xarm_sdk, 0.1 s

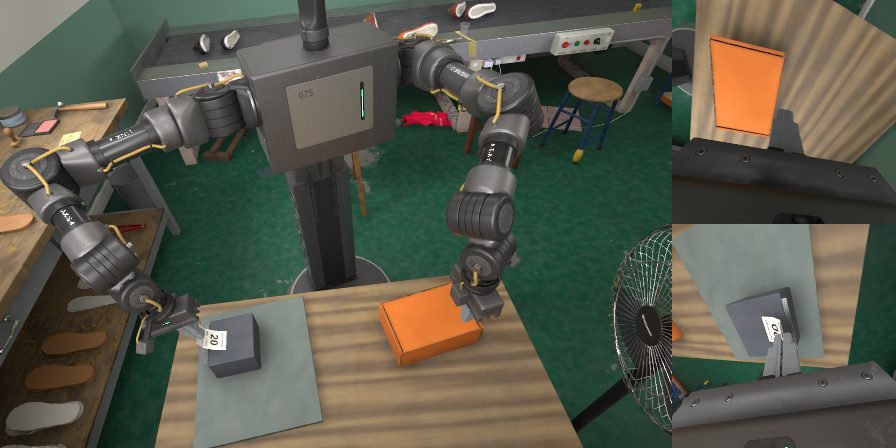R 397 -470 142, 5 26 -96, -19 -95 -26, 0. L 627 89 197, 0 0 -100, 99 -11 0, 0. Base. Camera 929 -267 919, -67 20 -72, 36 93 -8
right.set_servo_cartesian([397.2, -469.7, 141.6, -164.8, -0.1, -11.5])
right.set_gripper_position(2)
left.set_servo_cartesian([627.2, 88.5, 197.0, -179.8, 0.0, 83.6])
left.set_gripper_position(0)
base.move(0.0, 0.0, 0.0)

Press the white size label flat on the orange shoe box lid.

right.set_servo_cartesian([411.7, -428.3, 176.3, -163.4, 0.1, -20.5])
left.set_servo_cartesian([626.9, 88.7, 197.2, -179.9, 0.0, 83.6])
base.move(-0.1, 0.0, 0.0)
